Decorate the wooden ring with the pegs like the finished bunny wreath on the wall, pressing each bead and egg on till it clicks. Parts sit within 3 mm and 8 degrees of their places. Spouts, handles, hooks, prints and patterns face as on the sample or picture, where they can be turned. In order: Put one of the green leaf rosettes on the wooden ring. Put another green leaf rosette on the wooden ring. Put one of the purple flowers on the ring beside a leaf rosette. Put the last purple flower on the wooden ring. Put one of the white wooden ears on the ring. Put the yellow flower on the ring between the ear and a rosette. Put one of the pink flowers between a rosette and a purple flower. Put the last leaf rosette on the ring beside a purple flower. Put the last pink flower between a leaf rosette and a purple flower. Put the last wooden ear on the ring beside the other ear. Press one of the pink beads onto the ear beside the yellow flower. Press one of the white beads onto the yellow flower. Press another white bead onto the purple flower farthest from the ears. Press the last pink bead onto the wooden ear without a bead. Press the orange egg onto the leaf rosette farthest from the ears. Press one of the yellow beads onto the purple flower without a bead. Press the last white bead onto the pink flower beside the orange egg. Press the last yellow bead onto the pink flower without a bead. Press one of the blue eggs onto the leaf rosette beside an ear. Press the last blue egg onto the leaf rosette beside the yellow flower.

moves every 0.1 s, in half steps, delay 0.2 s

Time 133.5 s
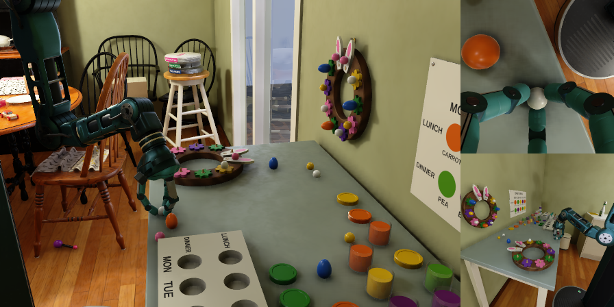C521 R453628480500600500430500572016t500483652i514508653m486508653e382588518

Rt500526484m533481473
hold
Ri468482474
hold
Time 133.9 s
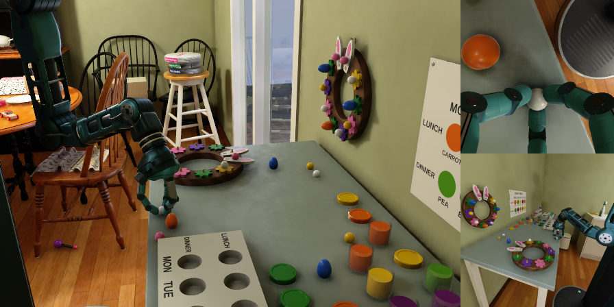C521 R453628480500600500430500572014t500485652i513508652m487508652e382588518

hold
R500474500
R501448504
R499422523500496500500
R496414545500492500500
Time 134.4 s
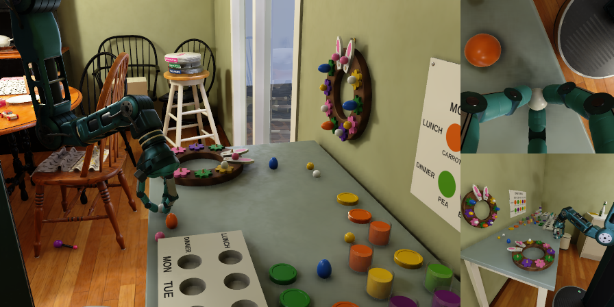C521 R453623481500600500430500572014t500485652i513508652m487508652e383588517

R492426575500486500500
R492452597500480500500
R489476611501478502500
R490492616501480502500
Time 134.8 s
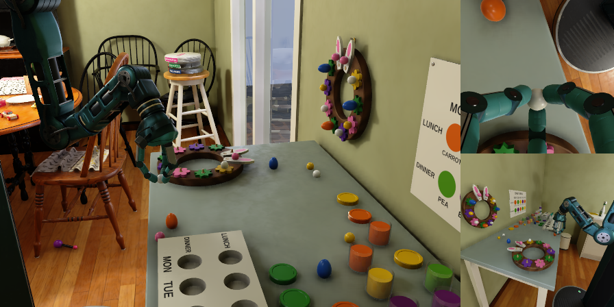C521 R452608495501600499424501565014t500485652i513508652m487508652e384588518

R490500619503480500500
R490504619503478500500
R490506616503478500500
R491512613501480502500
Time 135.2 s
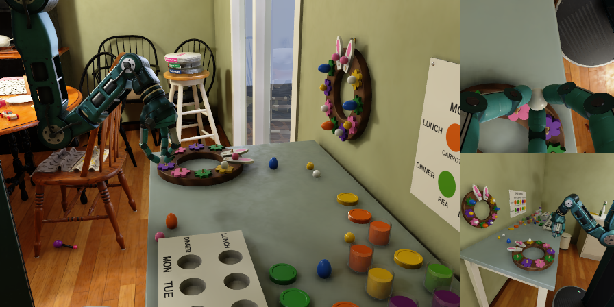C521 R449607519501600500415501553014t500485652i513508652m487508652e381588519

R492522595501484502500
R495530568501486502500
R497522534
R498510511502496499500
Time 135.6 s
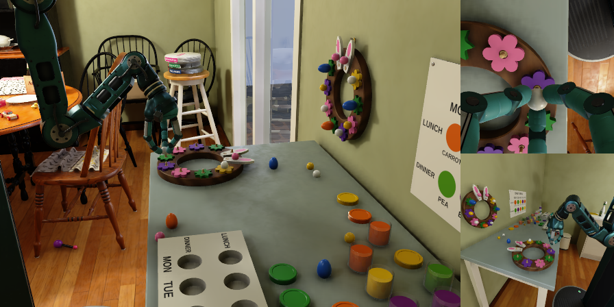C521 R448611538500600499409500542014t500485652i513508652m487508652e382588519

hold
R500500500
hold
hold
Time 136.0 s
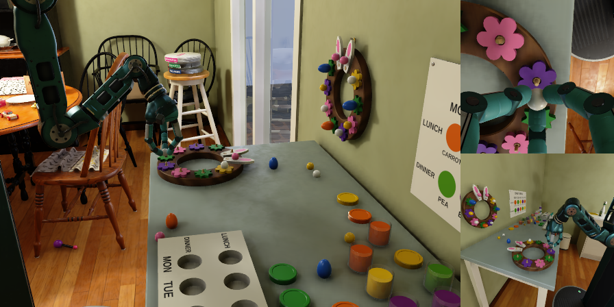C521 R447612539500600500408500540014t500485652i513508652m487508652e381588519

R502520499
R502540496500498500500
R499544496
R499534498
R500530500
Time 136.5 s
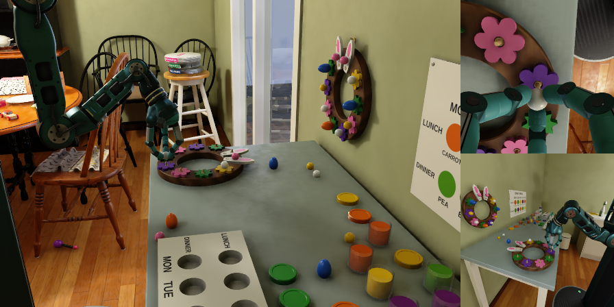C521 R448617539500600500408500540014t500485652i513508652m487508652e379588517

R500528500
R500524500501500502500
hold
R500514500
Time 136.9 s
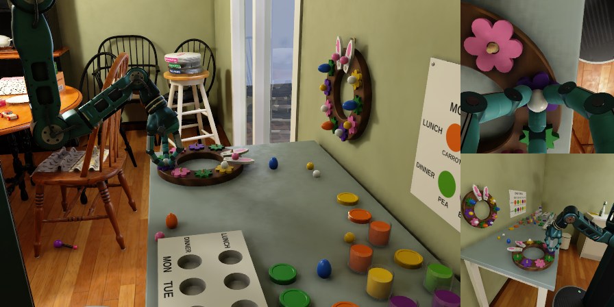C521 R448621539502600500408501539014t500485651i513508651m487507651e377588517

R500504500
R500494500
R500488500
R500488500
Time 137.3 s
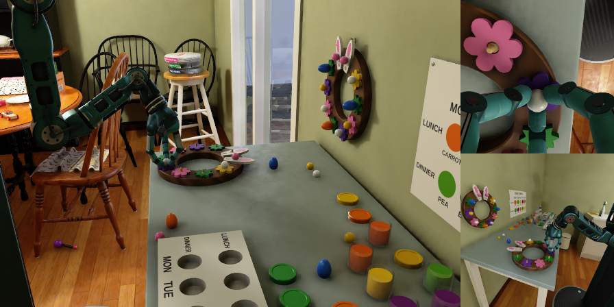C521 R448620539500600501408500539014t500485651i513508651m487507651e378588517

hold
hold
hold
R499500498t500520489i475485483m526485482
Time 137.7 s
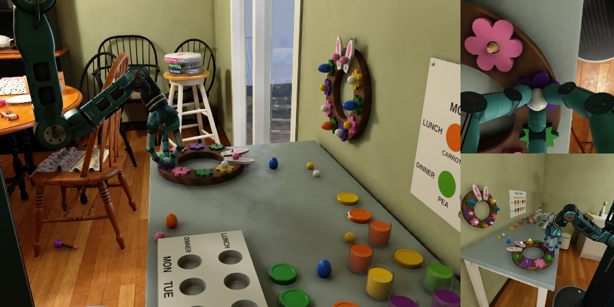C521 R448619539500600501408500539014t500485652i513508651m487507652e378588517

Rt500507497i491495495m510494495
R500500500t500499500i501500500m499500500
R500496500t500499500
R500484500t500499499i501500499m499501499
R499472496500502500500t500498499i501501499m499501499
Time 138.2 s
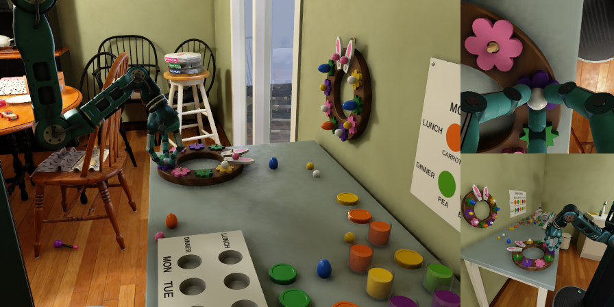C521 R448620539500600500408500539018t500483652i515509652m486508653e378588517

R504464468500516500500t500495500i504503500m495503500
R506462434500534500500t500495501i505503501m495503501
R508472405500550500500t500496501m495503501
R509486390498560501500
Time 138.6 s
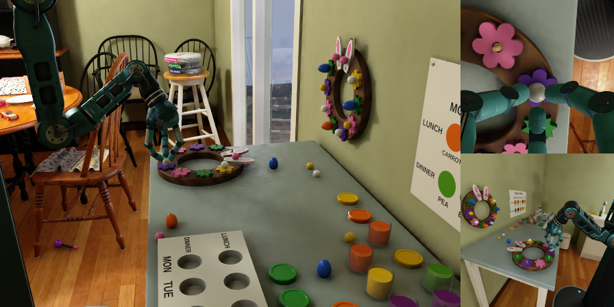C521 R449612532500600501413500550025t500479652i518510652m482510652e381588518

R510496381498566501500
R510500381498566501500t500499500i501501500
R510500381498566501500
R509500380497566500500
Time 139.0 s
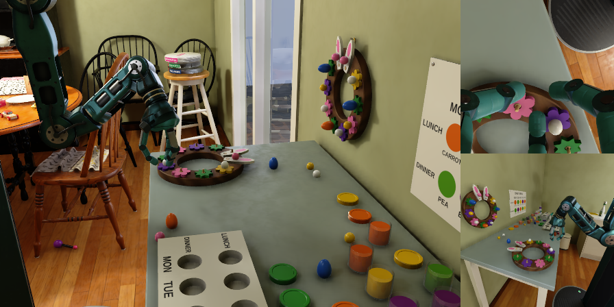C521 R450611512500600501439499579030t500477652i520511652m480512653e385588519

R511500379497566500500
R512502380498566501500
R512502380498566501500
R510502381498566501500
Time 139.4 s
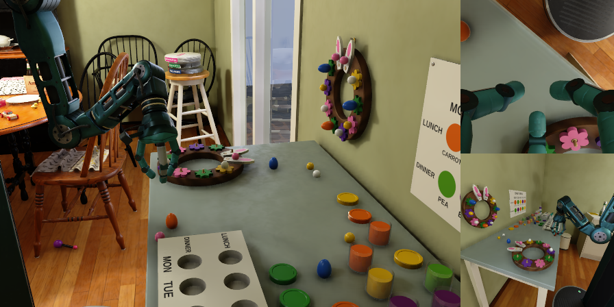C521 R452611487500600501481499598031t500476652i520512652m479512653e395587515

R512508380497566500500
R511516386497564500500
R507528408498556501500
R504536438498544501500
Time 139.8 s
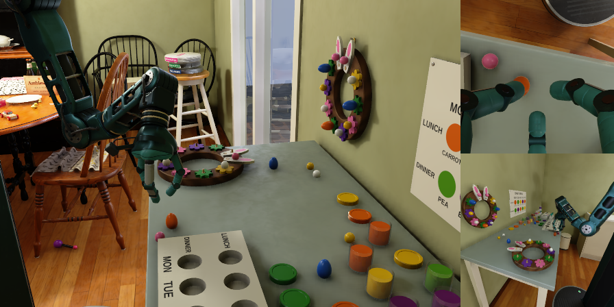C521 R455612460501600501533499594031t500476652i521512652m479512653e407583504

R503528470497524500500
R501512492497508500500
hold
hold
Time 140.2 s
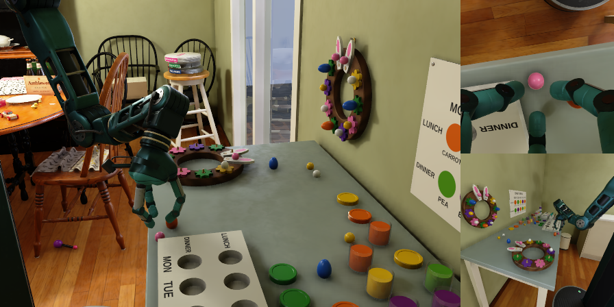C521 R455618451500600500551499586031t500476652i521512652m479512653e411580500

R501518502
R501536502
R501544502
R500536500
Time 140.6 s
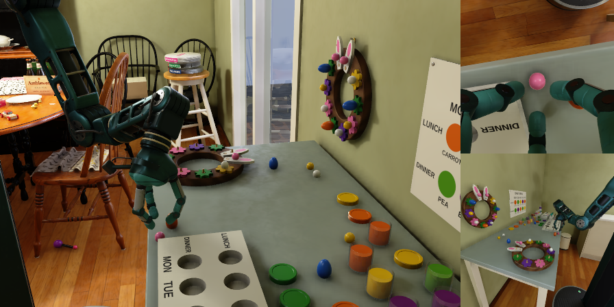C521 R455620452500600500551500586031t500476652i521512652m479512653e410581500

R498528501
R498520501
R500510500
hold
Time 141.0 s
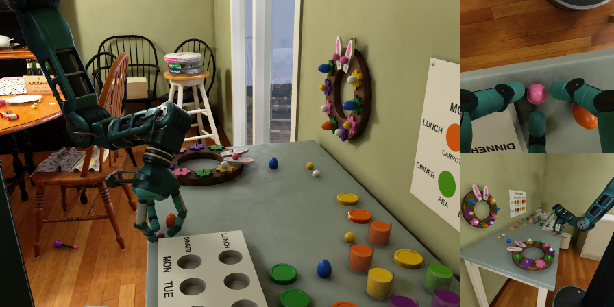C521 R455627452500600500551500586031t500476652i521512652m479512653e409581501

hold
R500500500
Rt500502500i498499500m503498500
Rt500505500i496498500m505497500
hold
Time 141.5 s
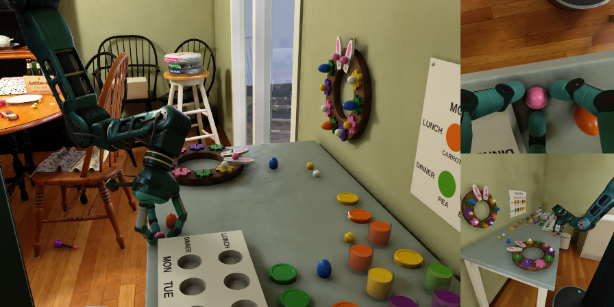C521 R455628452500600500551500586031t500477652i520512652m480512653e409581501

Rt500505500i496498500m505497500
Rt500505500i496498500m505497500
Rt500505500i496498500m505497500
Rt500501500i499500500m501499499
